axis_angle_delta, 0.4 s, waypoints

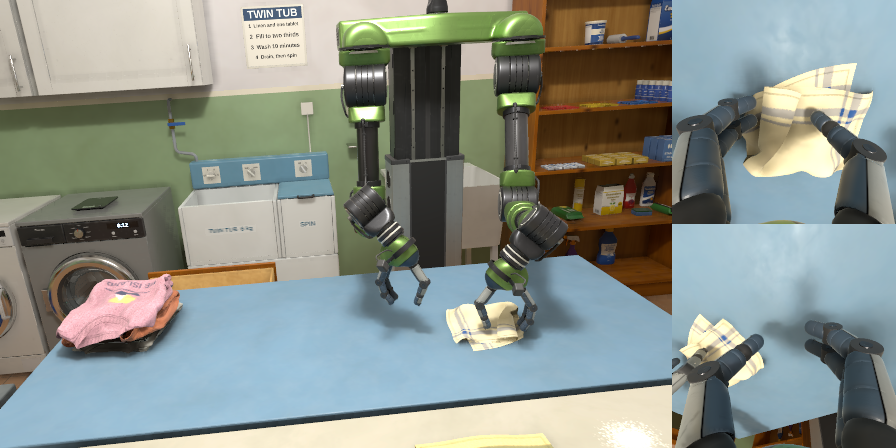R 489 -209 942, 1 10 -100, -59 -80 -8, 45, tips 0 -31 145, 12 31 146, -12 30 147. L 551 7 888, 3 0 -100, -19 -98 -1, 59, tips 0 39 145, 12 -38 147, -12 -38 147. Base. Camera 1482 -430 1458, -95 7 -31, 9 99 -6

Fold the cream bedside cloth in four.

right position: 0.0 0.0 0.0; thumb: 0.0 -0.1 0.0; index: 0.0 0.1 0.0; middle: 0.0 0.0 0.0
left position: -0.2 -0.3 -1.4; rotation: 0.74 0.67 0.00 2.8; gripper: 6.0; thumb: 0.0 0.0 0.0; index: 0.0 -0.1 0.0; middle: 0.0 0.0 0.0
base: 0.0 0.0 0.0
